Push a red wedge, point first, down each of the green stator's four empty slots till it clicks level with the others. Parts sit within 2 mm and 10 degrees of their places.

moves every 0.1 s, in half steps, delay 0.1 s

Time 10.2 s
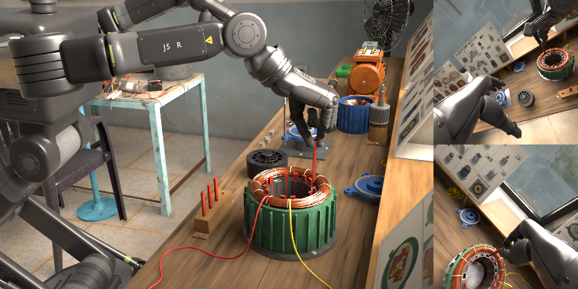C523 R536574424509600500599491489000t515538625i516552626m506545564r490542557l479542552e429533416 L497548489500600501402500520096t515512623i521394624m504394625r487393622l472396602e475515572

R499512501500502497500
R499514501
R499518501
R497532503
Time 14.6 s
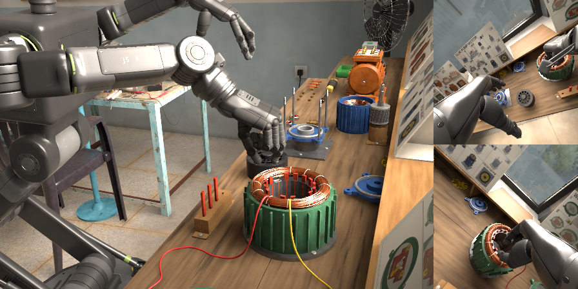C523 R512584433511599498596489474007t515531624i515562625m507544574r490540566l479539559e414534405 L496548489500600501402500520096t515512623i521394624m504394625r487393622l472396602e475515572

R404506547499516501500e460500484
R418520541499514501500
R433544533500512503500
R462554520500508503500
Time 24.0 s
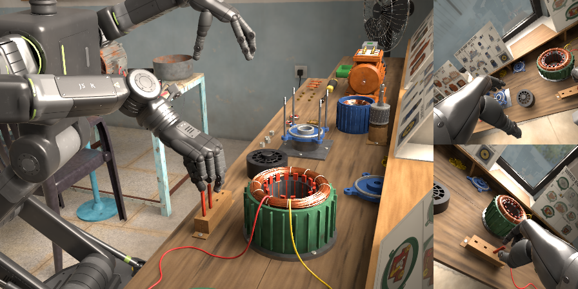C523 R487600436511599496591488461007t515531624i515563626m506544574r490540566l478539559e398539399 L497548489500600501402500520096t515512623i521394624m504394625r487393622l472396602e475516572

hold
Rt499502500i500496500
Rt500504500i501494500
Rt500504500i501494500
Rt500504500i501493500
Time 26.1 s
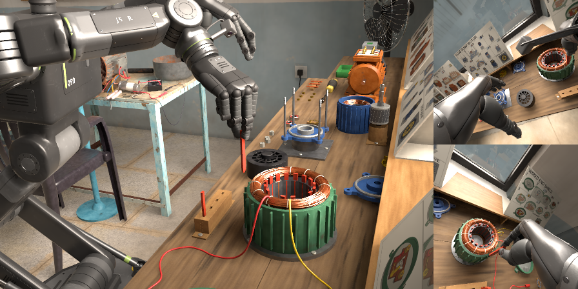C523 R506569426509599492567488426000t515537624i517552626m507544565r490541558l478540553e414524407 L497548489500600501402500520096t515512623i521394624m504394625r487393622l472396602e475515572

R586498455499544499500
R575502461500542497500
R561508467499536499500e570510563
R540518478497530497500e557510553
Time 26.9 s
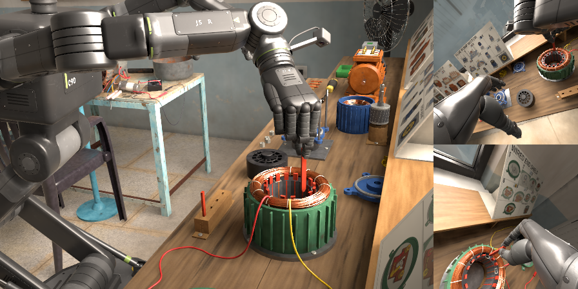C523 R529573414505599489527488404000t515537624i517552626m507545565r490541558l478541552e441527429 L497548489500600501402500520096t515512623i521394624m504394625r487393622l472396602e475515572

hold
R499508501499498501500
R499518499500496503500
R499520499
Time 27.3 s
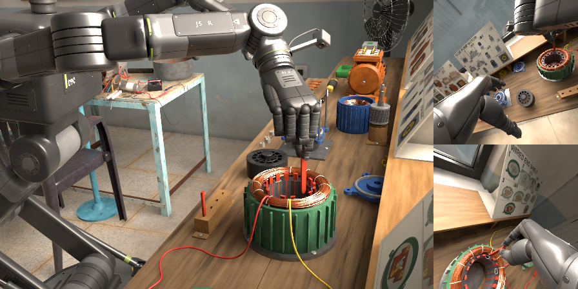C523 R528575414505599489527488405000t515537624i517552626m507545565r490541558l478541552e441527429 L496548489500600501402500520096t515512623i521394624m504394625r487393622l472396602e475515572

R499514501
R497514503
R497518503
R499530501
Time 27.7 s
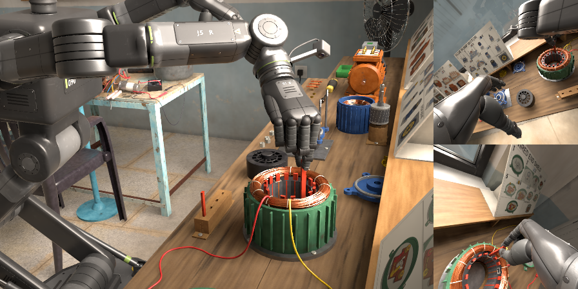C523 R528579414504599489528488405000t515537624i517552626m507545565r490541558l478541552e441529428 L496548489500600501402500520096t515512623i521394624m504394625r487393622l472396602e475515572

R499544501
R499546501
R499540501
R497522503
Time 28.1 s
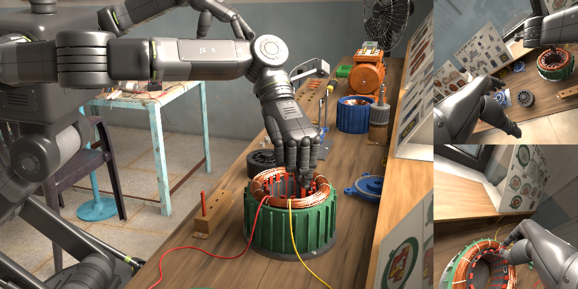C523 R529588413504599489528489405000t515537624i517552626m507545565r490541558l478541552e441534428 L497548489500600501402500520096t515512623i521394624m504394625r487393622l472396602e475515572

hold
hold
hold
hold
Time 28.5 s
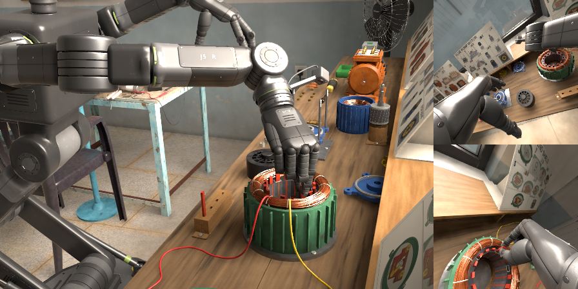C523 R528590413504599489528489405000t515537624i517552626m507545565r490541558l478541552e441535427 L496548489500600501402500520096t515512623i521394624m504394625r487393622l472396602e475515572

Rt501504499i501497499
Rt501500500i500499500
Rt500499500i500501500
Rt500498500i500501500
Rt500498500i500502500
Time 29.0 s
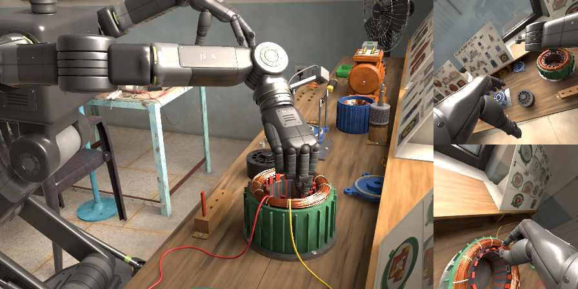C523 R528590413504599489528489405000t515536624i516553626m507545565r490541558l478541552e441535427 L496548489500600501402500520096t515512623i521394624m504394625r487393622l472396602e475515572

Rt500497500i500503500
Rt500494500i499509500m500499504r500500502l500499502
Rt500496500m500500503r500500504l501498503
Rt500499500m500498505r500499503l501498503
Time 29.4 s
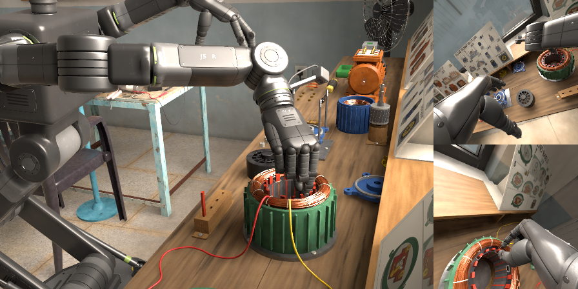C523 R528590413504599489528489405003t515533624i516556626m507545565r490541558l478541553e441535427 L496548489500600501402500520096t515512623i521394624m504394625r487393622l472396602e475515572

Rm500499504l501498503
R496498510m499499505r500500502
R495498523r500500502l500500502
R494500527r500500502e503492506
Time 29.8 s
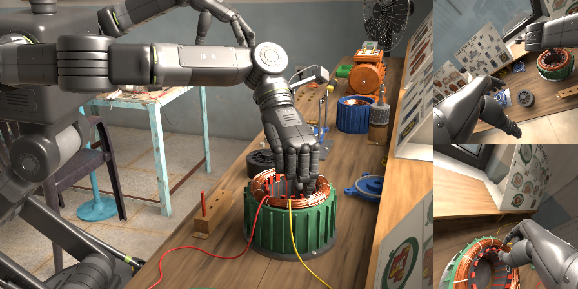C523 R528590414504599489528489405007t515531624i516563626m507543571r490541561l479538557e441535427 L496548489500600501402500520096t515512623i521394624m504394625r487393622l472396602e475515572

R495504520m500500502r500500502l500500502
R496510510r500500502
R497516503r500500502l500500501
R499518501r500500502l500501501
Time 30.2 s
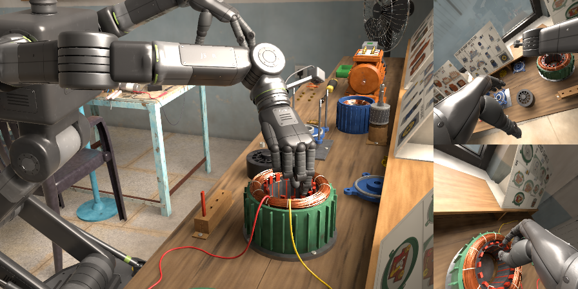C523 R528592418504599489528488405006t515531624i516563626m506543574r490541564l479538559e442535428 L496548489500600501402500520096t515512623i521394624m504394625r487393622l472396602e475515572

R497524503i499500500
R497526503
hold
hold
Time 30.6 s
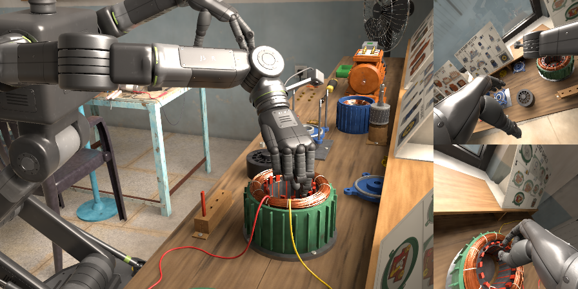C523 R528592418506599488528487405006t515531624i515562625m506543574r490541566l478539560e442536428 L496548489500600500402500520096t515512623i521394624m504394625r487393622l472396602e475515572

R496524502i500501500
hold
R496512502
R496490502i499502501
R487468505503492503500
R469450509501482501500
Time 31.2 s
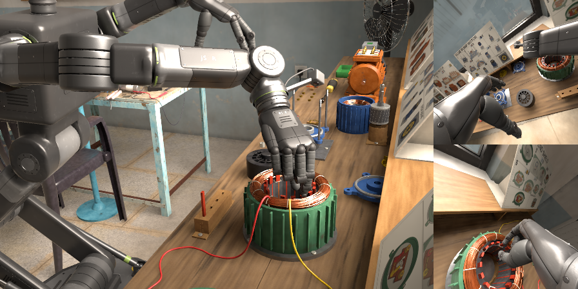C523 R528592418505599489528488405006t515531624i515562625m506543575r490541566l478539560e442535428 L497548489500600501402500520096t515512623i521394624m504394625r487393622l472396602e475516572

R444454516500470500500i500499500
R421476522500460500500e416476429
R406492527500452500500
R398500530500446503500
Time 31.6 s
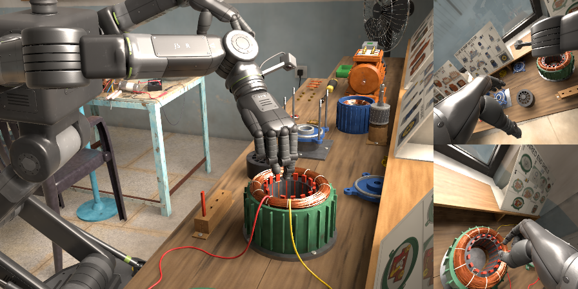C523 R518584420507599490546488412006t515531624i515563626m506543575r490541566l478539560e430530416 L496548489500600500402500520096t515512623i521394624m504394625r487393622l472396602e475515572

R395500530500442503500
R395498530501444501500
R403510530500448500500e391522458
R422534525499454501500e404528470
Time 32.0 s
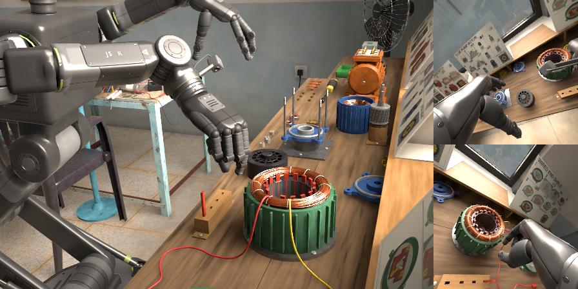C523 R496585426510599493577488437006t515531624i515562625m506543574r490541566l478539560e405532402 L496548489500600501402500520096t515512623i521394624m504394625r487393622l472396602e475515572

R447550516500464503500e436530484
R475552506501478501500e464522491
R494546503501488501500
R499538501
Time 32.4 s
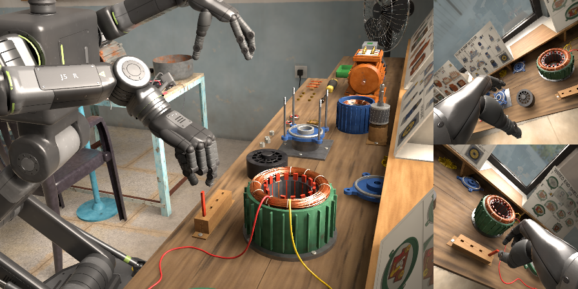C523 R484593429511599495591488459006t515531624i515562625m506543574r490541566l478539560e391537398 L496548489500600501402500520096t515512623i521394624m504394625r487393622l472396602e475516572

R499524501
R497510503
hold
hold
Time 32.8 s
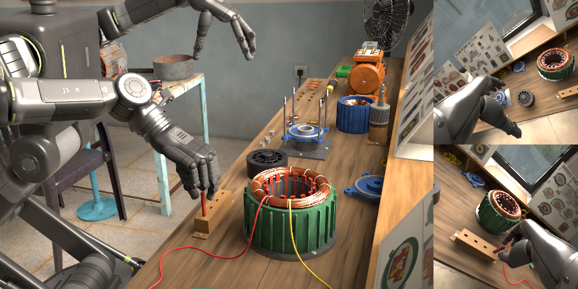C523 R484600429510599495592489461006t515531624i515562625m506543574r490541566l478539560e391539398 L497548489500600501402500520096t515512623i521394624m504394625r487393622l472396602e475516572

hold
Rt500505500i501495500
hold
Ri501495500
Rt500504500i500495500
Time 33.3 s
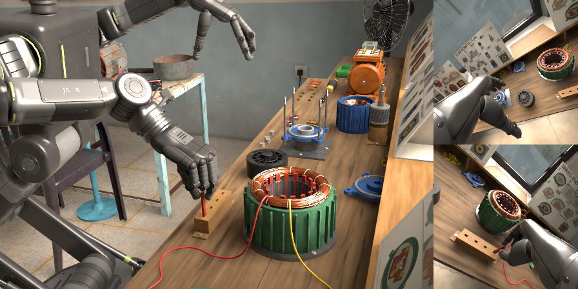C523 R484600429510599495591489461000t515535624i516558626m506543574r490541566l478539560e392539398 L496548489500600501402500520096t515512623i521394624m504394625r487393622l472396602e475516572

Rt500504500i500495500
Rt500504500i500494500
Rt500502500i501497500
Rt500504498i501494498m500500499r500500499l500500499
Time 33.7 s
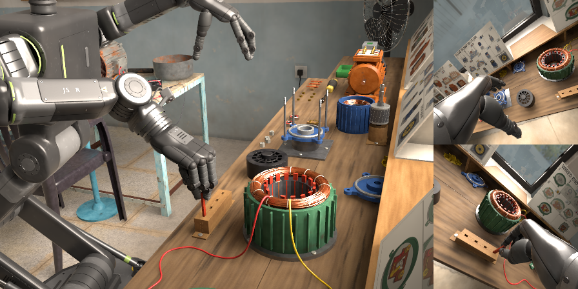C523 R484599429510599495591489461000t515538625i516554626m506543574r490541566l478539560e392539398 L496548489500600501402500520096t515512623i521394624m504394625r487393622l472396602e475516572

Rt501507497i502492497m500500497r500500497l501500497
R499498501i501493497
R499488501t501510497i501492497m500500497r500500497
R499472501t501509498m500500497r500500497l500500498
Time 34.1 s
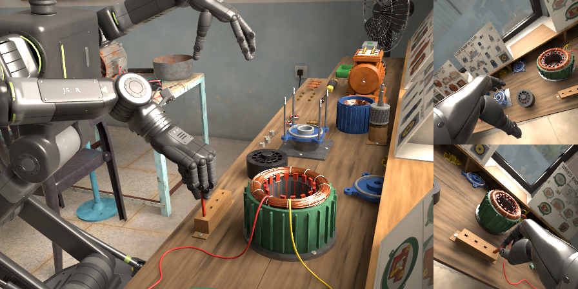C523 R484599429510599495592489461000t515539624i517553626m506543572r490541563l479539557e392539398 L497548489500600501402500520096t515512623i521394624m504394625r487393622l472396602e475516572

R497456503m500500497l500500498
R497448503t501508498m500500497r500500497l500500498
R500438503500494500500m500500497r500500497l500501498
R501428501500482500500
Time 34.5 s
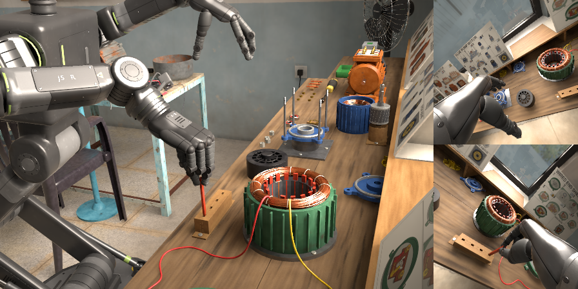C523 R484591429511599495592488462000t515539624i516554626m506543568r490540560l479539555e390537397 L496548489500600501402500520096t515512623i521394624m504394625r487393622l472396602e475516572

R511418497500470500500m500500497r500501498l500501498
R525416491500460500500e490482502
R546426483501452501500e510476504
R569448474501442501500m500501499r499501499l500501499
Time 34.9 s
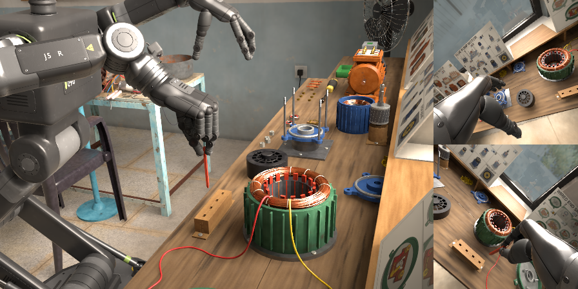C523 R488574427511599498598489484000t515539624i516554626m506543565r490541558l478540553e387535397 L496548489500600501402500520096t515512623i521394624m504394625r487393622l472396602e475516572

R582472468501438499500
R588488465501436499500
R584496466501438499500
R574502471501444499500
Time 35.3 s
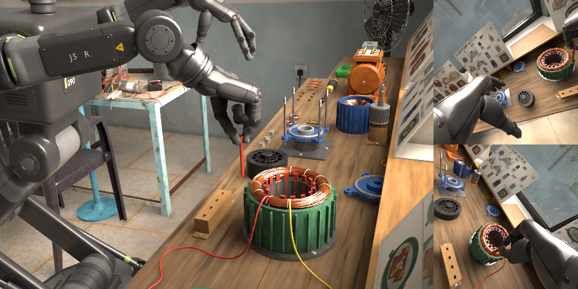C523 R506569421510599504595490528000t515539624i516554626m506544564r490542557l478541552e399531400 L497548489500600501402500520096t515512623i521394624m504394625r487393622l472396602e475515572

R556510478500450497500
R534520488500456497500
R515520495500468497500
R503510500
